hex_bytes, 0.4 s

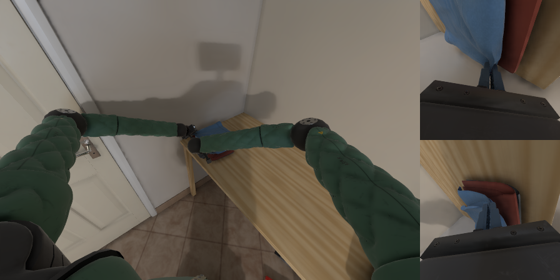R 24 688 665, 47 73 50, -67 66 -34, 4. L -112 689 858, 35 65 67, -78 60 -17, 5. Base. Camera 1553, 0 66 75, 100 0 0

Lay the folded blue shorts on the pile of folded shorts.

8168E47D18768027FDFFF8338D77BD864810801FFF800800800
